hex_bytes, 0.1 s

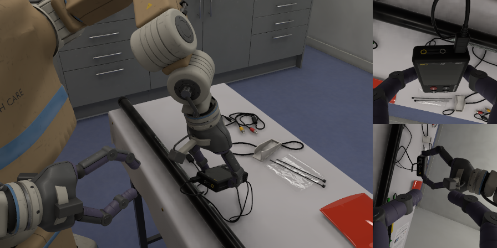R -93 360 395, 68 34 64, 14 -93 34, 32, tips 0 -24 146, 0 24 146. L 59 460 512, 23 97 11, -70 9 71, 50, tips 0 41 145, 0 -26 145. Camera 598, -1 55 84, 100 2 0

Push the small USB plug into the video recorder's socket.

7FC804800800800800BFA8008008008008008007EA7D886F8407BE8DBB6D800800800800800800
